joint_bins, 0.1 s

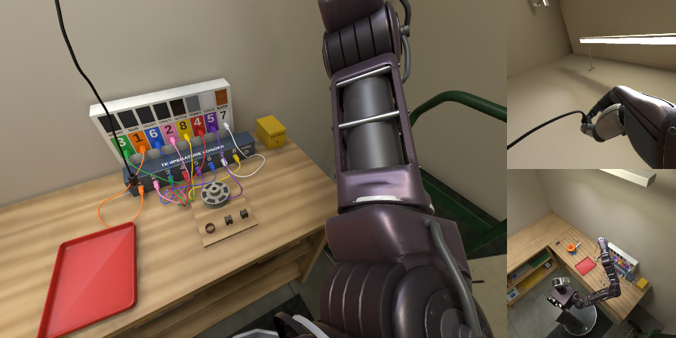R joints 115 43 -49 88 85 -49 5, 494 -107 686, 76 49 -42, 19 45 87, 2, tips 13 29 104, 13 49 105, 6 38 53, -8 35 47, -18 35 43. Torso joints 674. Base. Head -37 46. Camera 112 -58 551, 56 -41 -72, -60 -80 -1

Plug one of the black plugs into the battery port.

129 129 128 130 128 127 130 2 128 128 128 128 128 128 128 128 128 128 128 128 128 128 128 128 127 112 128 128 128
